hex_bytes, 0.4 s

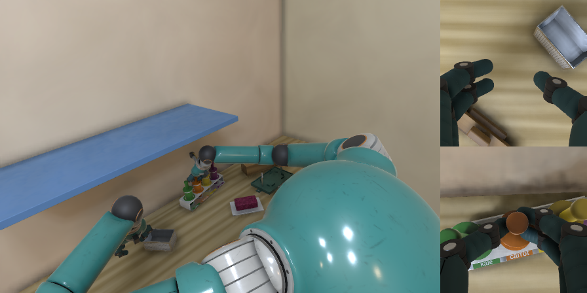R -194 628 934, -39 78 49, 75 -4 66, 6, tips 0 -11 144, 12 11 146, -12 14 146. L -350 583 533, -32 88 35, 78 3 63, 43, tips 0 30 145, 12 -30 147, -12 -29 147. Base. Camera 745, -5 45 89, 99 12 0

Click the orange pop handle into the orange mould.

83A7FD7AF800800800FFF80078782F80085D81F80088D822800800800800800800A97800800800800800800800800800800800800
